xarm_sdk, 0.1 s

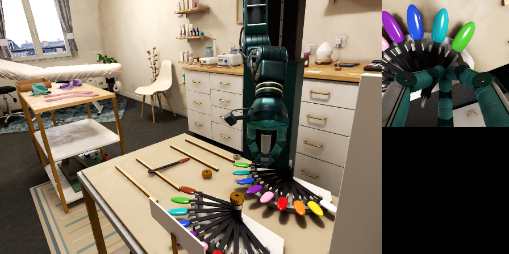R 426 210 75, 0 -1 -100, -92 -38 0, 0, tips 0 -9 153, 7 4 152, -6 4 153. Base. Camera 942 424 377, -71 -61 -35, -63 77 -6
arm.set_servo_cartesian([426.3, 209.9, 75.4, 179.9, -0.6, -67.6])
arm.set_gripper_position(0)
arm.move_thumb(0.0, -9.0, 152.8)
arm.move_index(6.6, 3.8, 152.1)
arm.move_middle(-6.3, 3.6, 152.7)
base.move(0.0, 0.0, 0.0)

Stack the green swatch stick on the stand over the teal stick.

arm.set_servo_cartesian([426.2, 209.9, 75.4, 179.9, -0.6, -67.6])
arm.move_thumb(0.0, -3.0, 149.8)
arm.move_index(0.6, -0.2, 148.1)
arm.move_middle(0.7, -0.4, 147.7)
